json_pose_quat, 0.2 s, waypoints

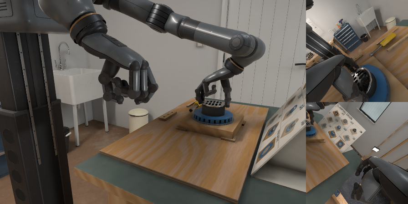R 482 -203 204, 1 0 -100, 99 16 1, 9, tips 17 29 107, 25 64 109, 6 44 75, -13 40 67. L 573 242 109, -2 1 -100, 99 -13 -2, 79, tips 17 2 124, 28 -93 125, 6 -93 125, -14 -43 56. Base. Camera 690 -535 319, -41 87 -27, 91 42 0
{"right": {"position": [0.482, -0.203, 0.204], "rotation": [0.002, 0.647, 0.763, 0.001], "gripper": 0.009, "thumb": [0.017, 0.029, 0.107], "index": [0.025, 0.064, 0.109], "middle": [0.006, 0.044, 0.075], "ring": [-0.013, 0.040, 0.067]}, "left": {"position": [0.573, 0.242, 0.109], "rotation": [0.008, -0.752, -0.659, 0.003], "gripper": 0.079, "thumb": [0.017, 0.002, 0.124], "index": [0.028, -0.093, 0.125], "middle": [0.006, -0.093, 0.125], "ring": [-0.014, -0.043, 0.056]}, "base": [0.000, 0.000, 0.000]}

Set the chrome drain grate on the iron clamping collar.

{"right": {"index": [0.026, 0.064, 0.109]}, "left": {"position": [0.574, 0.241, 0.109], "rotation": [0.008, -0.750, -0.662, 0.003], "gripper": 0.081, "thumb": [0.017, 0.004, 0.124], "index": [0.028, -0.094, 0.125], "middle": [0.006, -0.094, 0.125], "ring": [-0.013, -0.043, 0.057]}}
